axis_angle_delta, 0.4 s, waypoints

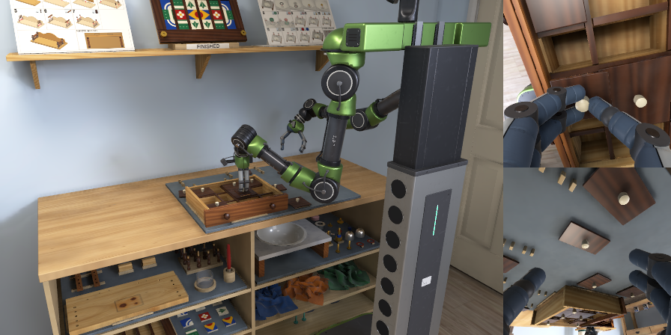R 706 -1 138, -32 38 -87, -77 -64 0, 83, tips 0 -51 146, 12 49 147, -12 50 146. L 381 443 122, 0 -1 -100, 95 -30 0, 2, tips 0 9 146, 12 -11 147, -12 -10 147. Base. Camera -988 1109 723, 84 -43 -32, -46 -89 -1

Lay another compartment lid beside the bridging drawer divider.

right position: 0.0 0.0 0.0; rotation: -0.34 0.90 -0.28 0.2; gripper: 8.4; thumb: 0.0 0.0 0.0; index: 0.0 0.0 0.0; middle: 0.0 0.1 0.1
left position: -1.1 4.9 -1.1; rotation: 0.19 -0.02 0.98 1.7; gripper: 0.0; thumb: 0.0 -0.5 -0.3; index: 0.0 0.6 -0.2; middle: 0.0 0.5 -0.2
base: 0.0 -0.1 0.0
